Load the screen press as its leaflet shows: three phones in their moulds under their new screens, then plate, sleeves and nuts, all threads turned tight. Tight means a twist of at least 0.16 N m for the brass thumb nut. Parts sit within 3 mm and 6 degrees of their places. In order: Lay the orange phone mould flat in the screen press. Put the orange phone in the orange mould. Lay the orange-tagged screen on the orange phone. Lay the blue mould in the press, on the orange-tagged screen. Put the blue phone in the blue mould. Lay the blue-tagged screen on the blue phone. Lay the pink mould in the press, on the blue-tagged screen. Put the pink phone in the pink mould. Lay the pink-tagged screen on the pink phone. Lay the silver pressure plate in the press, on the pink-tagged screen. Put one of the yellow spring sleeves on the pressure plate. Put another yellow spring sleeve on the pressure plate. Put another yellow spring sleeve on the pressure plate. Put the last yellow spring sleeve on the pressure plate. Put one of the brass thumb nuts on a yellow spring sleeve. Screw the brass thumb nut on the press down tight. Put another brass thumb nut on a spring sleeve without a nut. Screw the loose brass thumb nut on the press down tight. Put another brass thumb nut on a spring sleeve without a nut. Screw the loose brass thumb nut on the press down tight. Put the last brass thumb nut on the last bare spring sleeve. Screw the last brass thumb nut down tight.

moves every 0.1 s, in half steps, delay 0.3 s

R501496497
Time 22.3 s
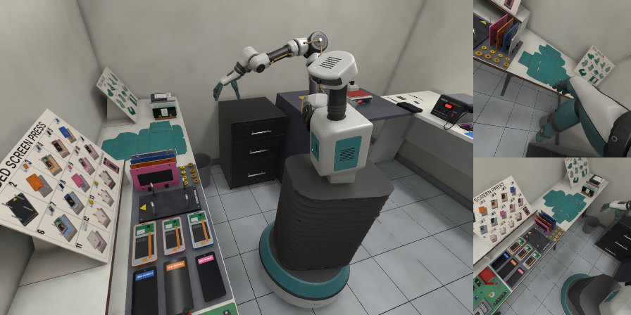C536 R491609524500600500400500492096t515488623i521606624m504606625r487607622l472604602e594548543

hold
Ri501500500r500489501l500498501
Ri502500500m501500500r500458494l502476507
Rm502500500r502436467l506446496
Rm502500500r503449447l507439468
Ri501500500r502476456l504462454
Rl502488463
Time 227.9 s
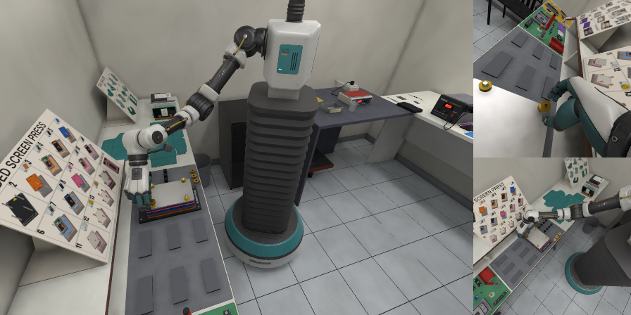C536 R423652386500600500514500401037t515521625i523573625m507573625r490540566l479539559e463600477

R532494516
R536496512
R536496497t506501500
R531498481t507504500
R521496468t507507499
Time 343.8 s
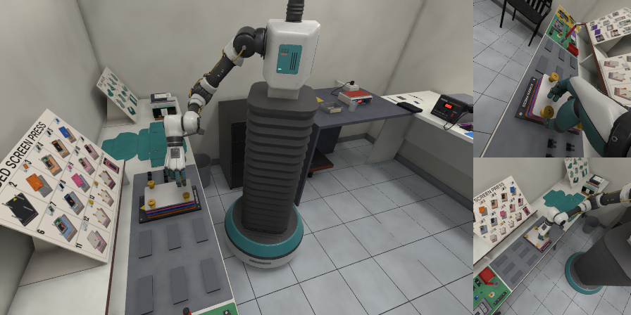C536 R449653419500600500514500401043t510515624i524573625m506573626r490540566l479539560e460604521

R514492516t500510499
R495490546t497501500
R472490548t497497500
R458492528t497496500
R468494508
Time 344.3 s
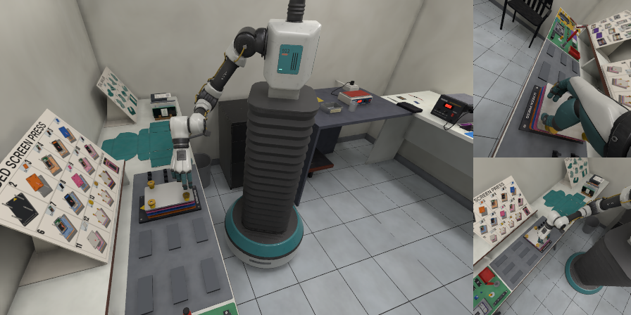C536 R455653416500600500514500401035t519523624i524573625m506573626r490540566l479539560e465609518

R487496500
hold
hold
hold
R503506501t500511500i500488500m500488500
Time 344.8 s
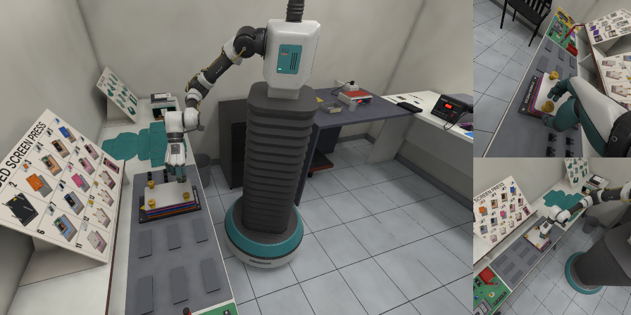C536 R448651423500600500514500401038t515520624i524573625m506573626r490540566l479539560e454598526

R502514499
R502512499t500511500i500488499m500488499
Rt500503500m500499499
Rt500506498i499496499m500495498r500500499
R501500502500504500500t502521493i498490497m500489495r500500498l500500498
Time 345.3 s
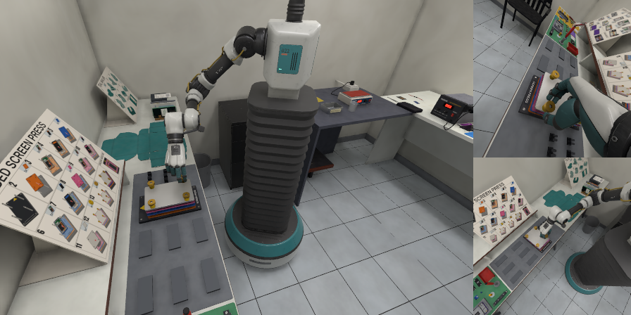C536 R448653423500600500514500401022t515528624i524565626m506566626r490540566l479539560e455599526

R503500501500524500500t504534485i496483494m499482492r500500497l501500497
R503500501500548500500t504535483i496481492m499480490r500500497
R502498499500564500500t504536483i496480492m499479490r500500497l501501497
R502498499501566502500r500500497
R502498499503566501500r500500497l500500498
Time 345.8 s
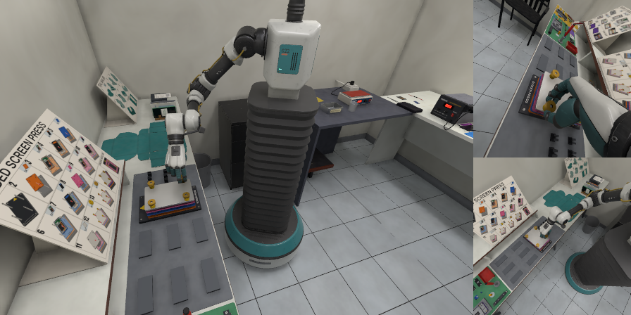C536 R448654423500600499508499400017t516531624i524562625m506564625r490540564l479539558e457601526

R501498502502566499500t503534484i497481492m498480491r500500497l500500498
R501498502500566500500t503532486i498482493m498481492l500500498
R501498502501566502500t502531486m499482492r500501497l500501498
R501498502501566502500t502530487i498483493l500501498
R503498501501564502500t501529488i496484494m500483492
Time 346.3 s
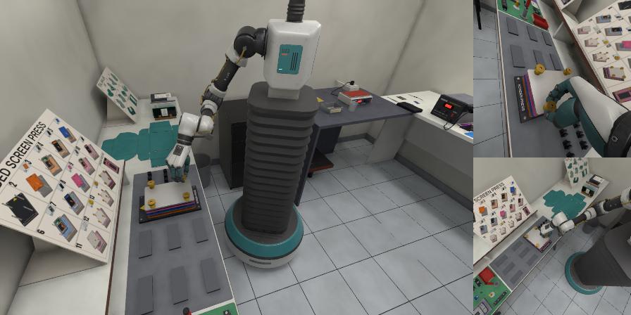C536 R449654423501600500455500411016t516531624i523562625m506564625r490540560l479540554e474613523

R503498501502564499500t501528489i496485495m499483493r499501499l500501499
R503498501502564499500t501527489m499484493l500501499
R503498503502566499500t501526489m500484493r500502499
R503498503503562501500t501526490i497485495
R503498503503540501500t501525490
